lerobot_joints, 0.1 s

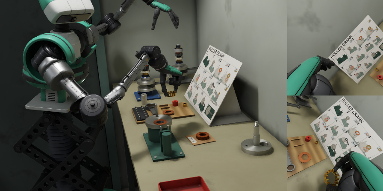R joints 54 34 -39 112 55 -84 7, 508 -68 162, 1 0 -100, 72 70 0, 23, tips 15 20 124, 15 72 125, 6 45 62, -10 41 57, -22 41 52. L joints 105 71 -60 112 82 -94 38, 480 294 384, 0 -1 -100, -100 1 0, 96, tips 15 12 123, 21 -106 124, 4 -106 125, -13 -107 122, -28 -104 102. Torso joints 227. Base. Camera 581 -1564 660, -12 94 -32, 99 10 -8
{"right_j1.pos": 53.7, "right_j2.pos": 33.8, "right_j3.pos": -38.7, "right_j4.pos": 111.9, "right_j5.pos": 55.0, "right_j6.pos": -83.5, "right_j7.pos": 7.5, "right_grip.pos": 24, "right_thumb_x.pos": 15.1, "right_thumb_y.pos": 20.1, "right_thumb_z.pos": 124.5, "right_index_x.pos": 15.4, "right_index_y.pos": 71.7, "right_index_z.pos": 125.5, "right_middle_x.pos": 6.2, "right_middle_y.pos": 44.8, "right_middle_z.pos": 62.5, "right_ring_x.pos": -10.2, "right_ring_y.pos": 41.4, "right_ring_z.pos": 56.7, "right_little_x.pos": -21.7, "right_little_y.pos": 41.5, "right_little_z.pos": 51.5, "left_j1.pos": 105.1, "left_j2.pos": 71.0, "left_j3.pos": -59.6, "left_j4.pos": 111.6, "left_j5.pos": 82.3, "left_j6.pos": -94.2, "left_j7.pos": 37.6, "left_grip.pos": 100, "left_thumb_x.pos": 15.1, "left_thumb_y.pos": 12.0, "left_thumb_z.pos": 123.1, "left_index_x.pos": 21.1, "left_index_y.pos": -105.7, "left_index_z.pos": 124.2, "left_middle_x.pos": 4.0, "left_middle_y.pos": -106.2, "left_middle_z.pos": 125.3, "left_ring_x.pos": -12.5, "left_ring_y.pos": -106.9, "left_ring_z.pos": 121.6, "left_little_x.pos": -28.1, "left_little_y.pos": -104.4, "left_little_z.pos": 102.2, "t1.pos": 227.3, "forward.pos": 0.0, "left.pos": 0.0, "turn_left.pos": 0.0}

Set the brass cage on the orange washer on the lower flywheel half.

{"right_j1.pos": 49.7, "right_j2.pos": 42.3, "right_j3.pos": -32.0, "right_j4.pos": 116.8, "right_j5.pos": 60.8, "right_j6.pos": -83.8, "right_j7.pos": 5.7, "right_grip.pos": 8, "right_thumb_x.pos": 15.3, "right_thumb_y.pos": 28.9, "right_thumb_z.pos": 123.2, "right_index_x.pos": 16.2, "right_index_y.pos": 63.5, "right_index_z.pos": 124.4, "right_middle_x.pos": 6.2, "right_middle_y.pos": 44.8, "right_middle_z.pos": 62.4, "right_ring_x.pos": -10.4, "right_ring_y.pos": 41.5, "right_ring_z.pos": 56.7, "right_little_x.pos": -21.6, "right_little_y.pos": 42.1, "right_little_z.pos": 50.8, "left_j1.pos": 105.1, "left_j2.pos": 71.0, "left_j3.pos": -59.7, "left_j4.pos": 111.7, "left_j5.pos": 82.2, "left_j6.pos": -94.2, "left_j7.pos": 37.6, "left_grip.pos": 100, "left_thumb_x.pos": 15.1, "left_thumb_y.pos": 12.0, "left_thumb_z.pos": 123.1, "left_index_x.pos": 21.1, "left_index_y.pos": -105.7, "left_index_z.pos": 124.2, "left_middle_x.pos": 4.0, "left_middle_y.pos": -106.2, "left_middle_z.pos": 125.3, "left_ring_x.pos": -12.5, "left_ring_y.pos": -106.9, "left_ring_z.pos": 121.6, "left_little_x.pos": -28.1, "left_little_y.pos": -104.4, "left_little_z.pos": 102.2, "t1.pos": 227.3, "forward.pos": 0.0, "left.pos": 0.0, "turn_left.pos": 0.0}
